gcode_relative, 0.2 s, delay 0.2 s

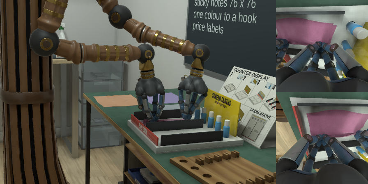R 398 -211 70, 17 -3 -98, 68 -72 14, 0, tips 0 -10 179, 8 0 182, -1 9 181, -12 2 179. L 563 -215 70, -17 -2 -99, 71 69 -14, 0, tips 0 8 181, 11 1 183, 3 -9 183, -8 -2 182. Base. Camera -239 -1674 548, 35 91 -23, 94 -35 4

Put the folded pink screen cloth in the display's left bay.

T1 G91 G1 X-0.4 Y1.2 Z3.0
T2 G91 G1 X0.5 Y0.6 Z2.5
T2 M100 (thumb) 0.0 22.6 14.5
T2 M100 (index) 33.0 0.4 21.9
T2 M100 (middle) 0.1 -36.0 22.1
T2 M100 (ring) -35.3 0.1 21.5
